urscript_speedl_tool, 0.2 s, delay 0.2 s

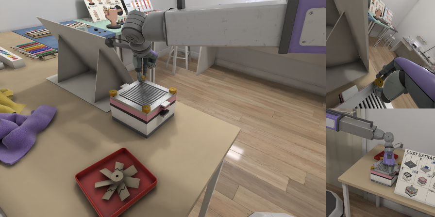R -66 339 673, 0 100 0, 12 0 99, 19, tips 15 30 122, 24 64 123, 6 65 123, -8 28 65, -17 31 56. Base. Camera 1216, 3 58 81, 100 -5 0

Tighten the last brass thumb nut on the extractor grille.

speedl(in_tool([0.000, -0.001, 0.002, 0.02, 0.00, -1.87]), a=5)
rq_move(188)
set_thumb([0.001, -0.018, 0.001])
set_index([0.002, 0.016, 0.002])
set_middle([0.001, 0.014, 0.000])
set_ring([0.000, 0.000, 0.000])
set_little([0.000, 0.000, 0.000])
set_base([0.000, 0.000, 0.00])
